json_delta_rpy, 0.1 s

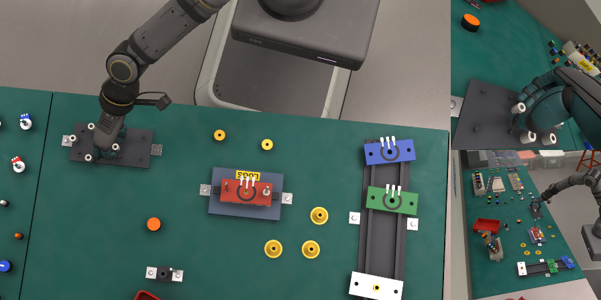R 487 -247 21, 9 4 -100, 94 -34 7, 20, tips 12 23 105, 18 56 105, 3 56 105. Base. Camera 703 50 1344, -20 -6 -98, -27 96 -1

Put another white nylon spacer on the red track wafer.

{"arm": {"grip": 0.23, "thumb": {"thumb_x": 0.0, "thumb_y": 3.1, "thumb_z": 0.0}, "index": {"index_x": 0.0, "index_y": -1.9, "index_z": 0.0}, "middle": {"middle_x": -0.1, "middle_y": -3.0, "middle_z": 0.1}}}
